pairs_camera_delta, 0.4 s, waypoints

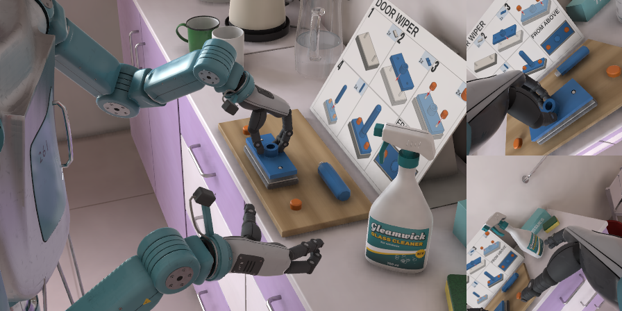R 75 112 1189, 34 -34 88, 87 48 -15, 96, tips 15 -12 123, 21 106 124, 4 106 125. L 77 -20 1549, 3 84 54, -95 20 -25, 20, tips 15 -24 124, 22 -62 126, 4 -56 125. Base. Camera 1710, -2 -83 -55

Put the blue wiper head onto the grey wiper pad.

L: position x=+0 y=+8 z=+5 grip=-15 thumb thumb_x=+3 thumb_y=-19 thumb_z=-5 index index_x=-2 index_y=+14 index_z=-4 middle middle_x=+0 middle_y=+5 middle_z=-2
